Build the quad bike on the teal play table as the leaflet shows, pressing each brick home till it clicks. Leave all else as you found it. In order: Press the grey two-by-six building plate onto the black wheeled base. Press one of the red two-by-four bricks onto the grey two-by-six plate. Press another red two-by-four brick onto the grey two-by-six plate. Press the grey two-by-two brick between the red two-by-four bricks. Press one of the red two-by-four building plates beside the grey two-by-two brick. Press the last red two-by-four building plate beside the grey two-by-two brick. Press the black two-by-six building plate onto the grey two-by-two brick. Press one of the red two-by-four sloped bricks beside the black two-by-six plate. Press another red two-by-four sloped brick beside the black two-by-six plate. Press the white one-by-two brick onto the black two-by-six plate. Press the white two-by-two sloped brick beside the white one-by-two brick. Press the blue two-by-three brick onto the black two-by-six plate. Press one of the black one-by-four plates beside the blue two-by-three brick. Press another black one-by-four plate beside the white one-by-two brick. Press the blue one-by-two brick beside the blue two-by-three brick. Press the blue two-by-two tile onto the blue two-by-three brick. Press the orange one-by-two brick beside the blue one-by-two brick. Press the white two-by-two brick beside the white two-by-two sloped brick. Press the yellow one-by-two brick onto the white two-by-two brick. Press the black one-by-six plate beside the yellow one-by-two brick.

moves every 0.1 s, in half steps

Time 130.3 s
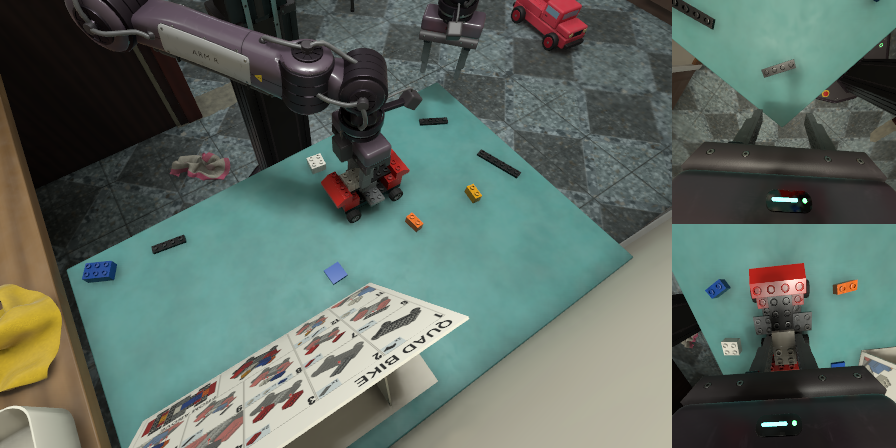C562 R507643349501600500549499413030e421575374 L552639414500600500405500533060e588524466

hold
R495508497
R495500497
hold
hold
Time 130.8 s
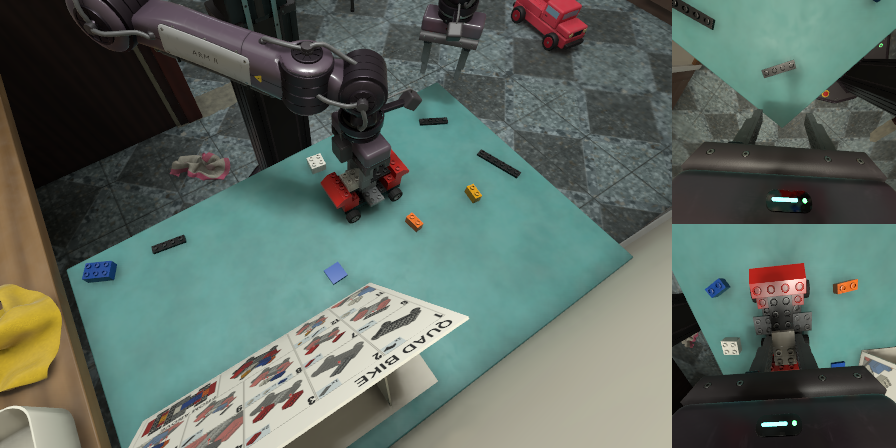C562 R507643349501600500549500413030e421575375 L552639414500600500405500533060e588524466

R497500501
hold
hold
hold
R497500501500500500510
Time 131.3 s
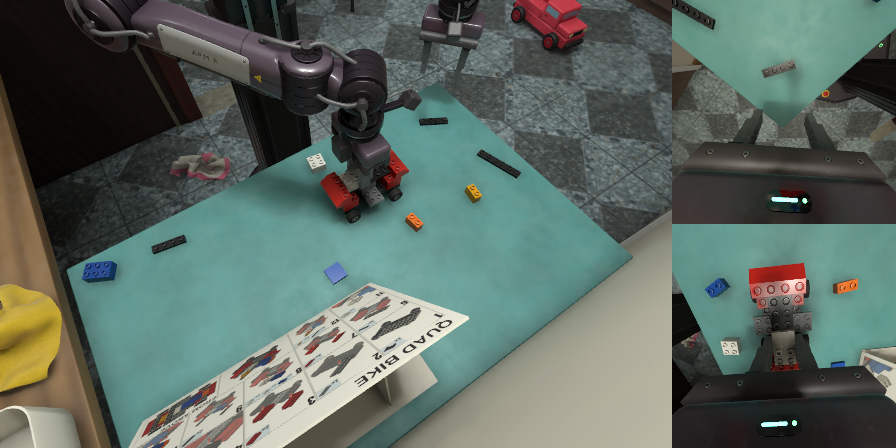C562 R507643349501600500549499413030e421575375 L552639414500600500405500533060e588524466

R497500501500500500509
hold
hold
R498494499 L498500499500498500520
R500474500 L496510482500486500500
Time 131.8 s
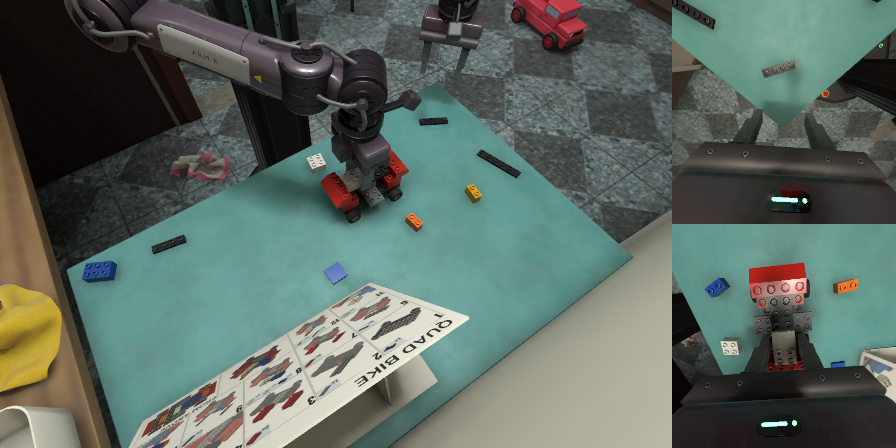C562 R507643349501600500549499413039e421575375 L552639414500600500405500532060e588524466

R494456499 L494524460500474500500
R458464489499504502500 L496542444500462500500
R420482475497508505508 L497552439500456500500
R395500466496510507500 L495544450500464500500
R386510463496510507500 L495532468501478498500
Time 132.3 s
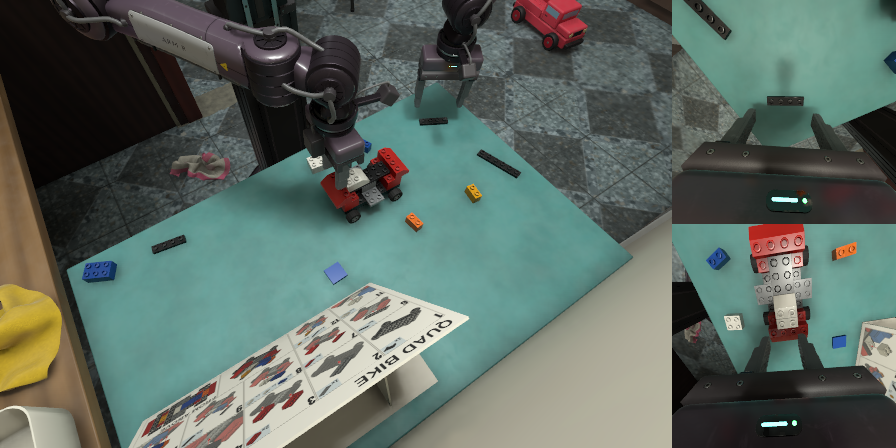C562 R493636344498600498545499410039e411573380 L552650401499600500400499500080e584539457

R383516464499512506500 L497518485499490497500
R385516465499512506500 L497504496498496499500
R385516465496512507500
R386516463496510507500
R387516462498510508500
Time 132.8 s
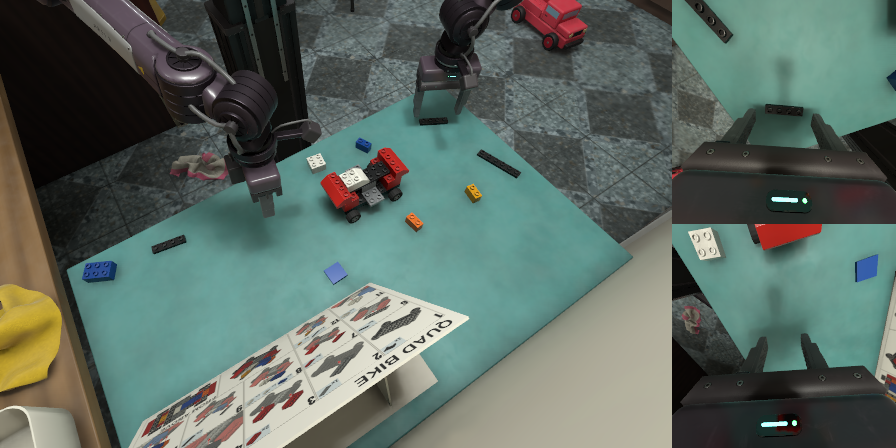C562 R461640334492600496535500406047e398567391 L551652399500600500400500495080e583541456

R387516462498512508500e484482539
R384516462498512508500
R385514465496512507500 L499500502
R387514466496510507500
R385516465498510508500
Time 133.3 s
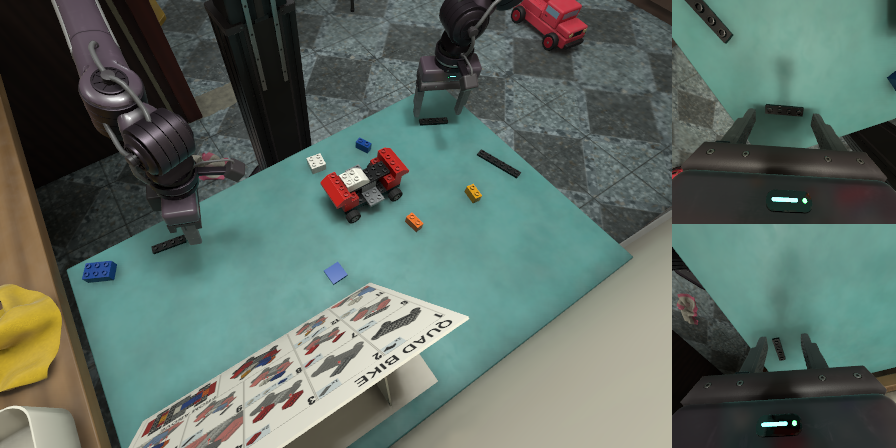C562 R430645323485599496525500403047e397563400 L552652399500600500400500495080e583541455

R386516463498512508500
R387516464498512508500
R387514464498510508500
R391512466499510506500
R406512472499510506500
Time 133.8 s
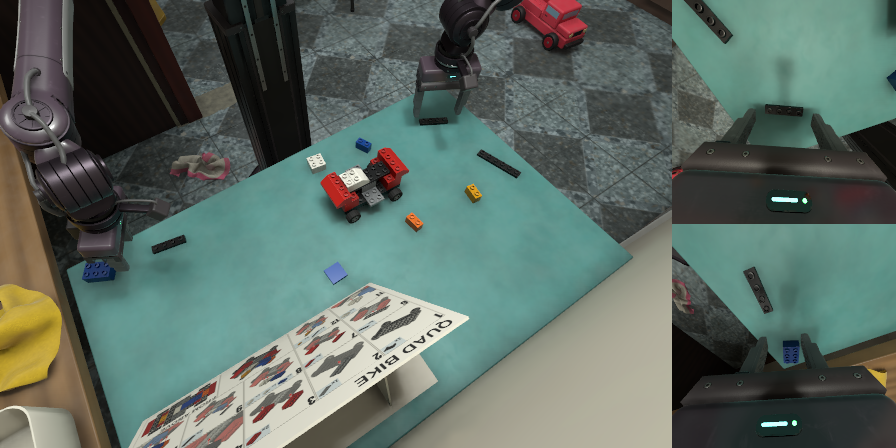C562 R399649313478597497514500401047e398565397 L551652399500600500400500495080e583541455

R424510477499508506500
R447508485500506504500
R469508490
R486506497
hold
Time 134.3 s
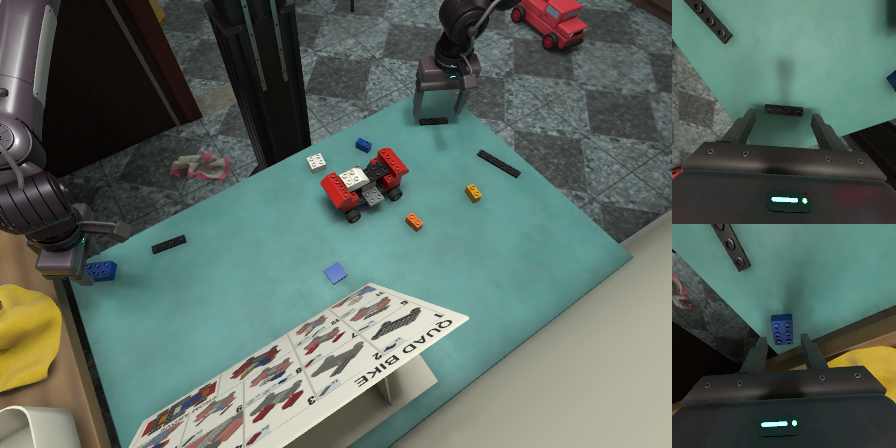C562 R386652309475597498510501400047e396565392 L551652399500600500400500495080e583541455

hold
R499498502
hold
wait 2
L501500503
hold
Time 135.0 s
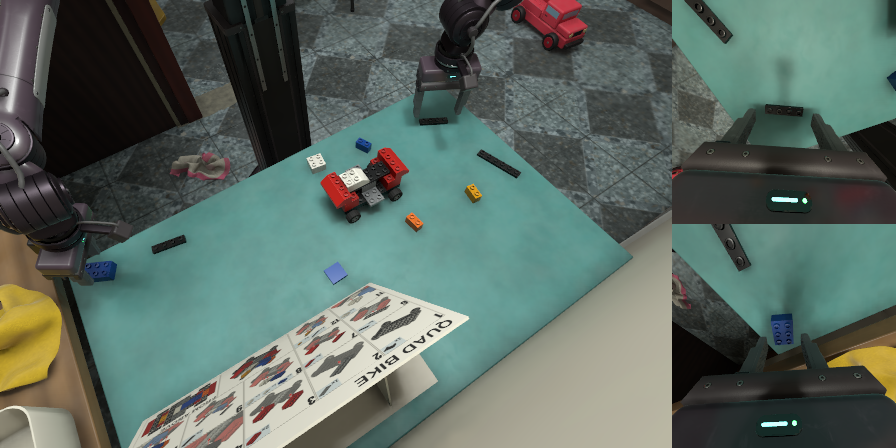C562 R386652309475597498510500400047e395565392 L552652399500600500400500495080e583541456

hold
hold
R501514503497502501500e500500500
R501526503
R499528502
R500524500
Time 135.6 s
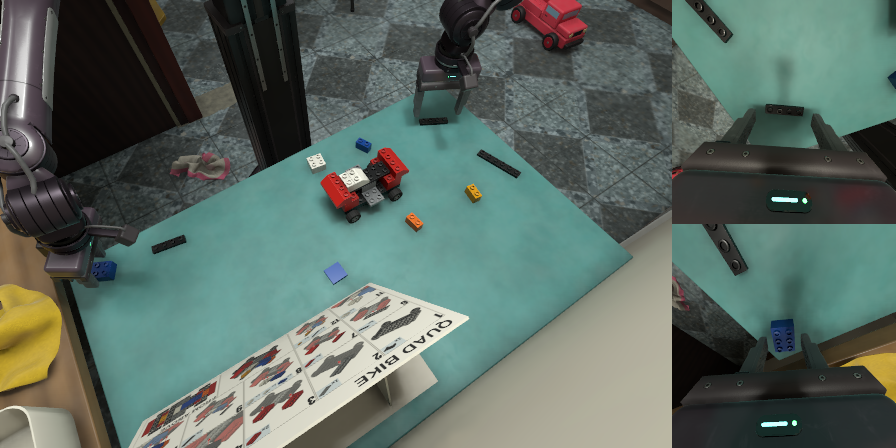C562 R387656309474597497509499400047e395565391 L552653399500600500400500495080e583541456

R500514500
hold
R499500502
R501500503500500500473
hold
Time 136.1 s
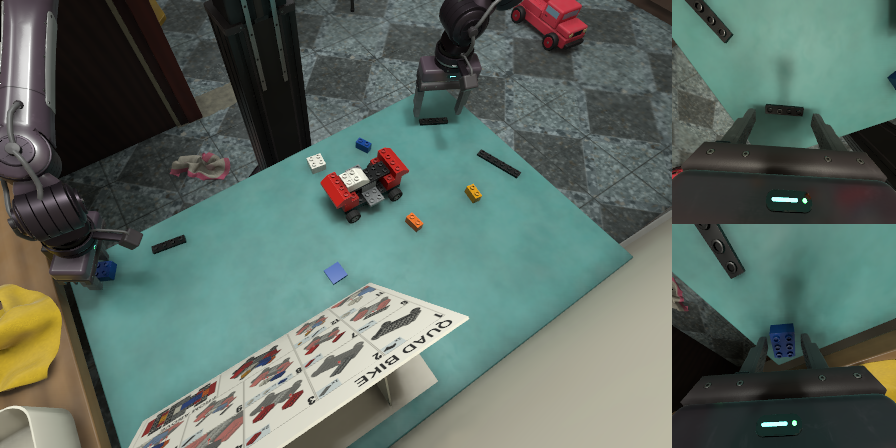C562 R387658309474597497509500400047e394565390 L552653399500600500400500495080e583541456

hold
hold
hold
hold
hold
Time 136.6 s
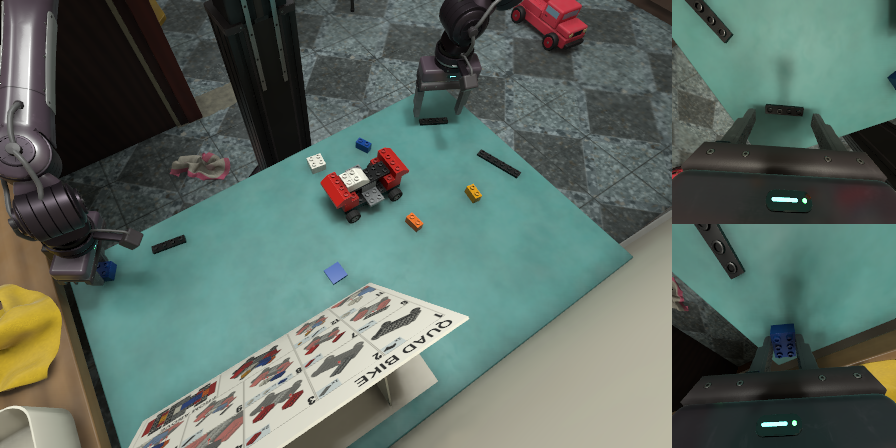C562 R387658309474597497509500400031e394565390 L552653399500600500400500495080e583541456

hold
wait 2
R512478507500498500500
R530460512500496500500
R562458524500494500500
R591466533500492500500
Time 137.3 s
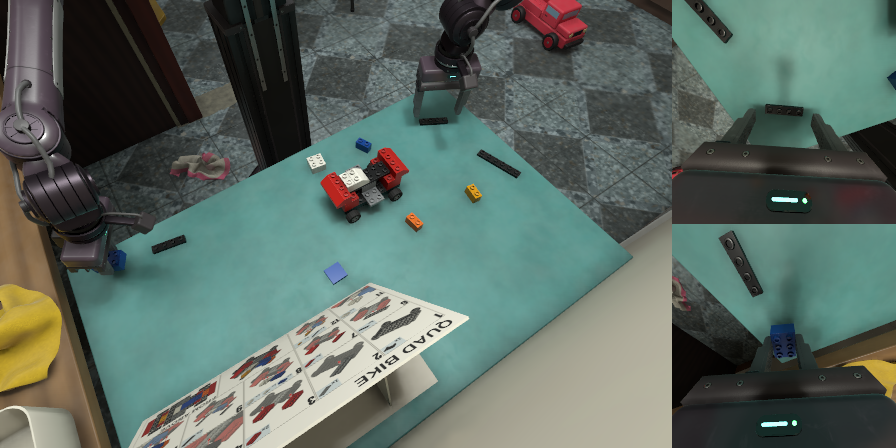C562 R394652312474597496512499401030e395564395 L551652399500600500400500495080e583541456

R609472538500490500500
R615476539500488500500
R617480540500488500500
R616480542501490498500
R616480542501490498500
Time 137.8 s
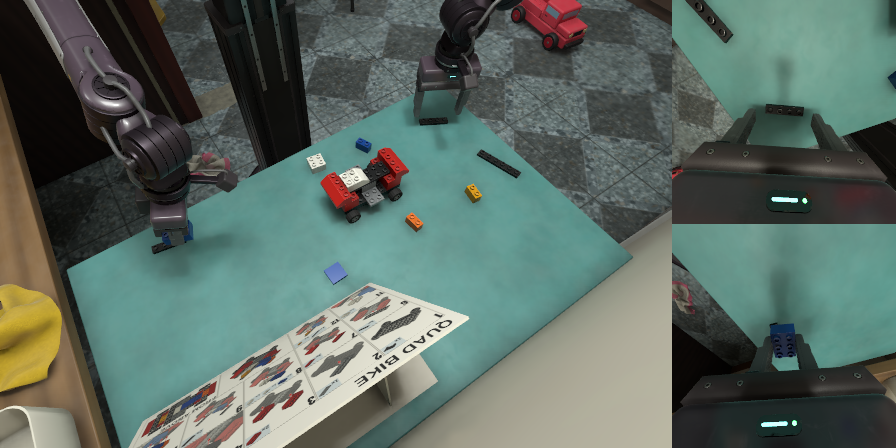C562 R429644324475597493523499403030e389561394 L552653399500600500400500495080e583541456

R617480540501490498500
R617480540500490500500
R619480541500488500500
R616480542501488498500
R616480542501490498500
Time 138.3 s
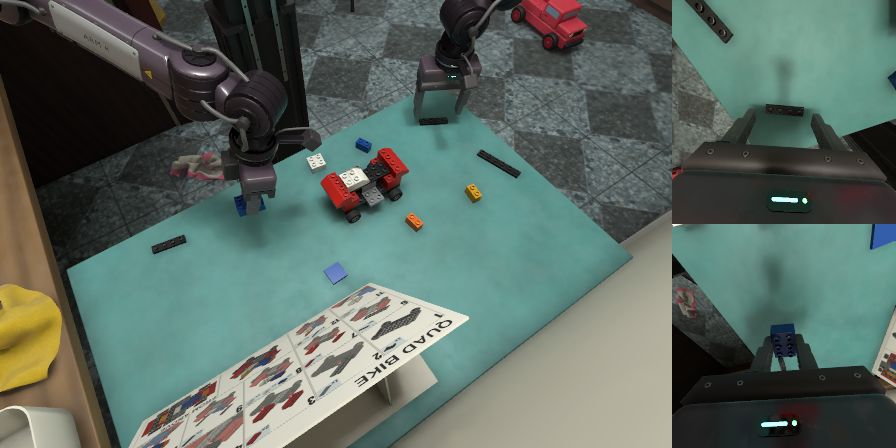C562 R458640334475596491532499405030e392566377 L552653399500600500400500495080e583541456

R619480541501490498500
R617480540501490498500
R617480540500490500500
R617478540500488500500e596522465
R617480540501488498500e599514467
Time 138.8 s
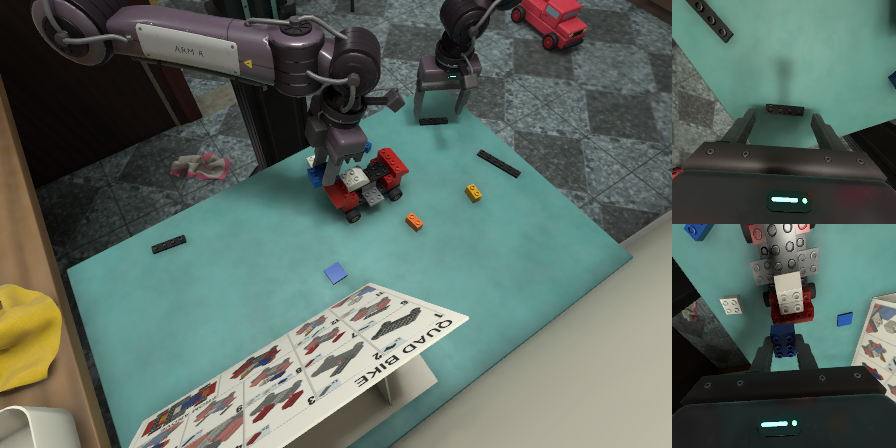C562 R491634345476596488541499409030e415573366 L552653399500600500400500495080e583541456

R612486540501490498500e602506475
R596498536500492500500e593502489
R578508528501492498500
R547520518501494498500
R519526508
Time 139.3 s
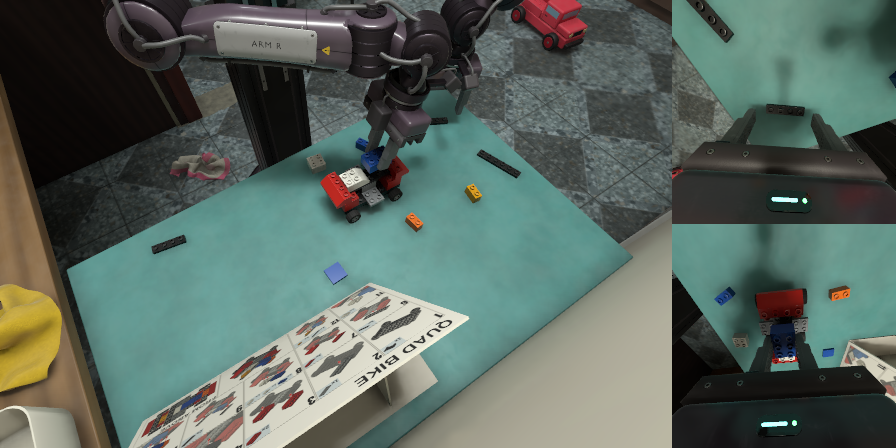C562 R515636353477596487548500413030e437574363 L552653399500600500400500495080e583541456

R504518502
hold
hold
hold
R496502500 L499514502
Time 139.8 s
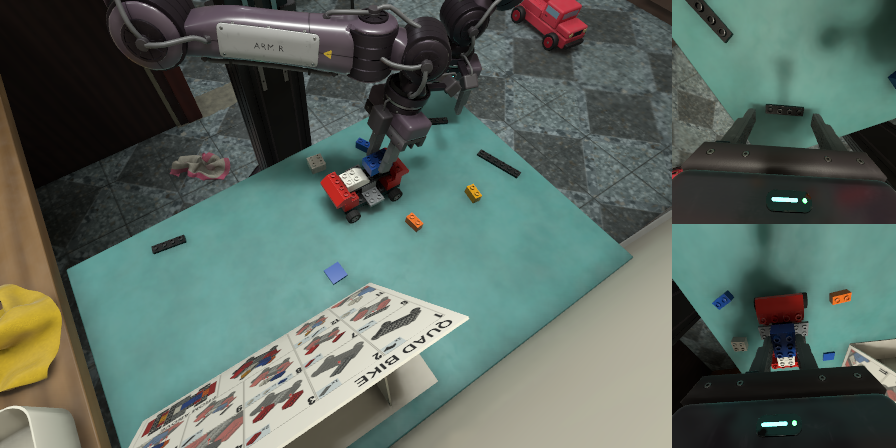C562 R515637353477596487548499413030e438574364 L552653399500600500400500495080e583541456

R494504499501498498500 L498530504
R494508499 L495534502
R496510500 L496528500
R499508502 L497516501
R501506503
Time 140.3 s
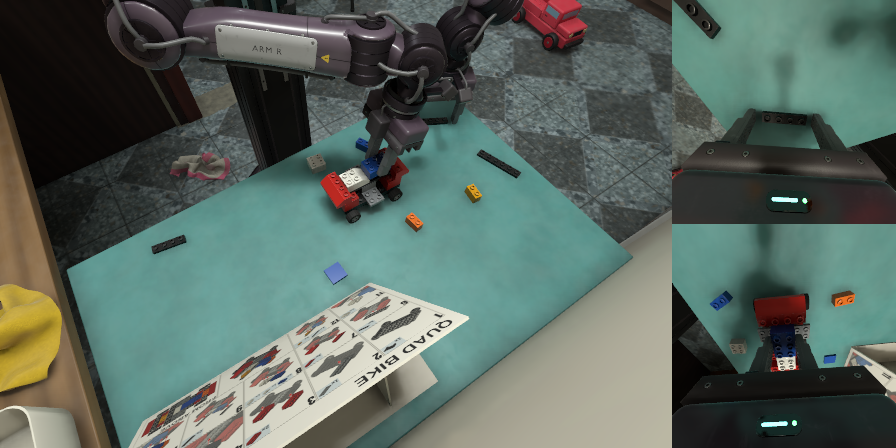C562 R515640353478597487549500413030e437574364 L552660399500600500400500495080e581545454

R501504503 L499498502
R499504502
R497504501
R497508501
R497516501
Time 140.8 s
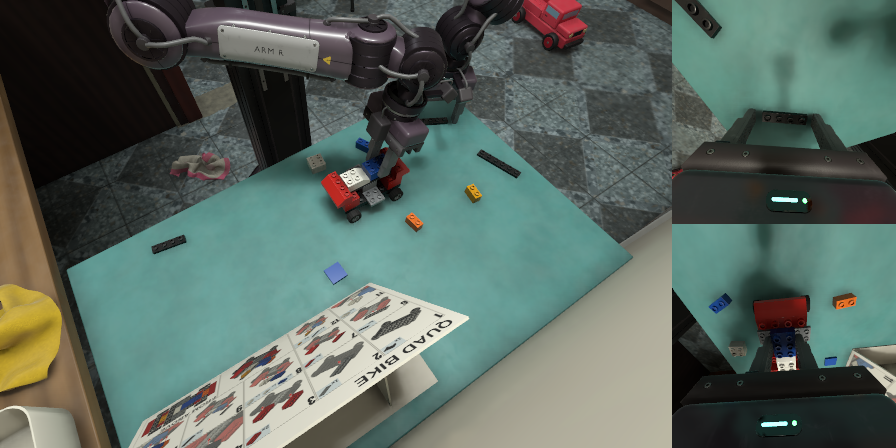C562 R515641354478597487549499413030e438574364 L552660399500600500400500495080e581544454

R496522500
R494524499
R494518499
R492510498
R490502497 L498498499500500500472
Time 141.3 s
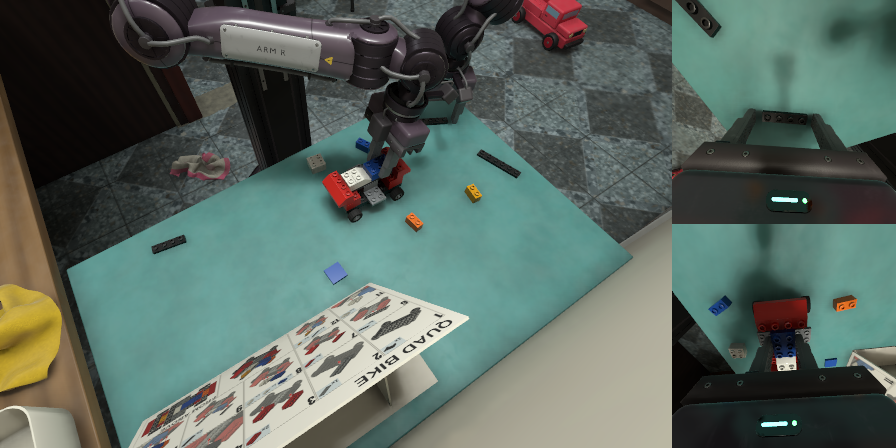C562 R516642354478597487549499413030e439574364 L552660399500600500400500495080e581545454

R492500498
hold
hold
hold
hold
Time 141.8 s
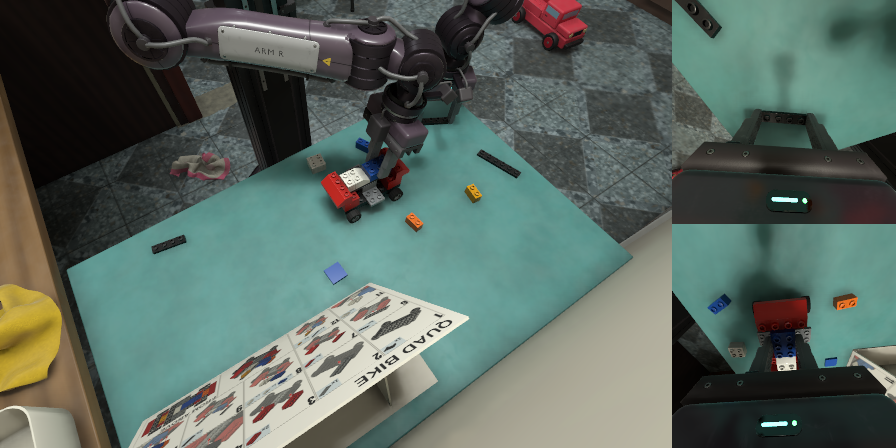C562 R515642354478597487549499413030e438574364 L552660399500600500400500495063e581544454

hold
hold
hold
hold
hold
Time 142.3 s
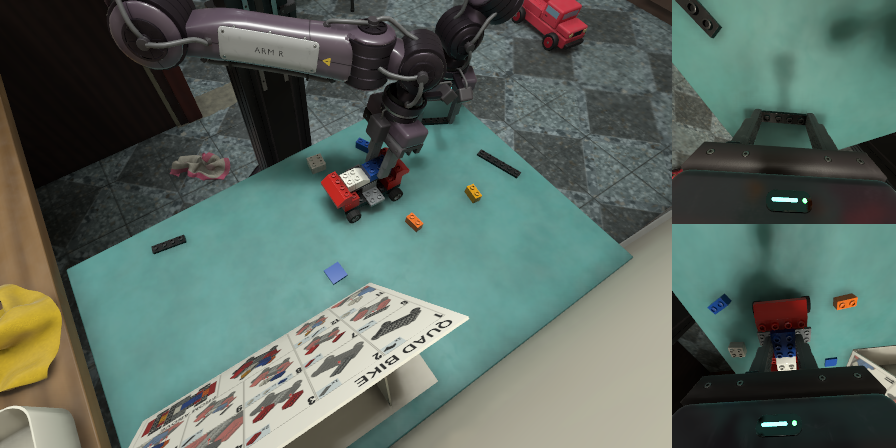C562 R515642354478597487549499413030e438574364 L552660399500600500400500495063e581544454

hold
hold
hold
hold
hold
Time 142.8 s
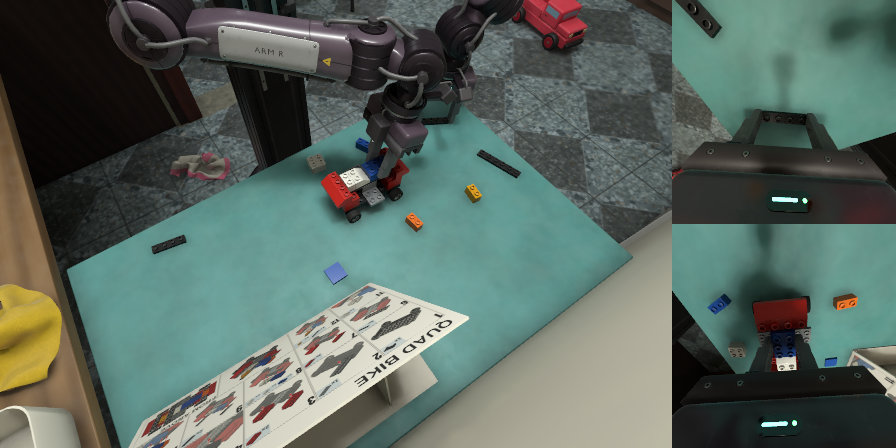C562 R515642354478597487549499413030e438574364 L552660399500600500400500495063e581544454

R497500501500500500510
R497500501500500500509
hold
hold
L496500500
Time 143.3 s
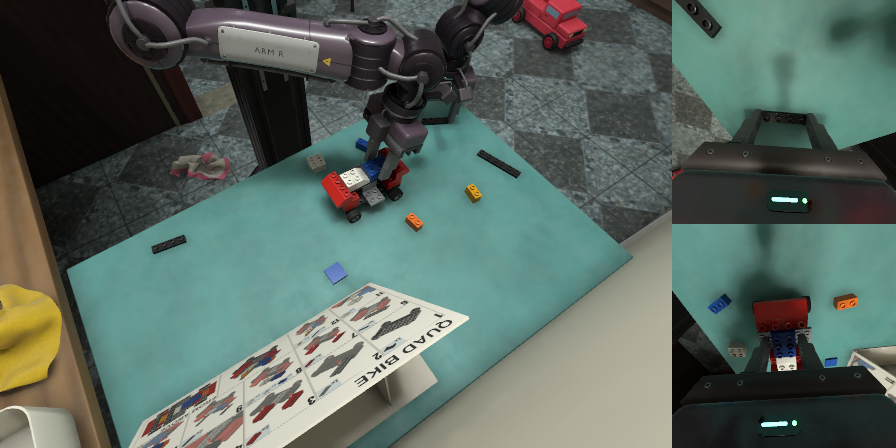C562 R515642354478597487549499413039e438574364 L552660399500600500400500495063e581544454

R498498499
R498486499
R498464499500496500500
R482446495501486498540
R457436486503472495500
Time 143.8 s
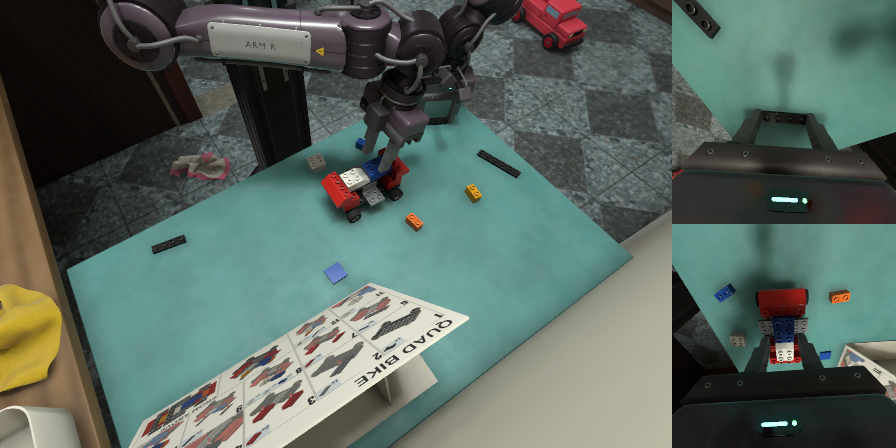C562 R513634353480597486556499417039e435574363 L551660399500600500400500495063e581544454

R426452476503464495500
R402482470505460496500
R392508469506458497500
R390522468506456497500
R390528468505456496500
